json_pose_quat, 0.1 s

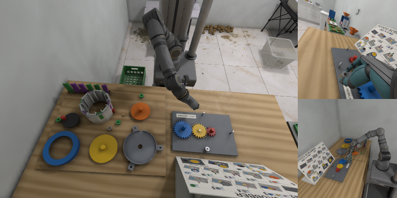R 423 119 924, -27 24 -93, 69 73 -1, 5, tips 14 28 104, 14 53 105, 6 38 52. Base. Camera 830 -87 1621, -53 -4 -85, -8 100 0
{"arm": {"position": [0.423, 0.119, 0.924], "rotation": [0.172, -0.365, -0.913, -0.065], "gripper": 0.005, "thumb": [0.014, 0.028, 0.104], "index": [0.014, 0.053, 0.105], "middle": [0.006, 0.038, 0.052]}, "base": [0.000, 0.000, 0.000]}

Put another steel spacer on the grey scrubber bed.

{"arm": {"position": [0.439, 0.178, 0.921], "rotation": [0.175, -0.340, -0.922, -0.064], "gripper": 0.000, "thumb": [0.016, 0.043, 0.099], "index": [0.016, 0.038, 0.099]}}
